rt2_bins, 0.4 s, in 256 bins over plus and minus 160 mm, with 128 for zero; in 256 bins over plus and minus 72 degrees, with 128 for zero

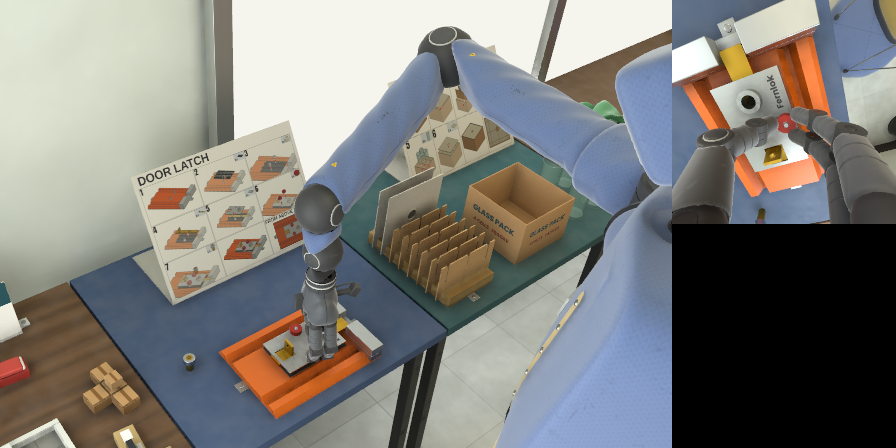R 609 -89 53, 1 -1 -100, -74 67 -1, 14, tips 0 -19 176, 15 17 178, -15 17 177. Base. Camera 73 862 1283, 37 -68 -64, -85 -52 7

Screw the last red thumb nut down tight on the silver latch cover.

0 127 128 128 128 128 91 255 128 128 128 128 128 128 128 128 128 128 128 128
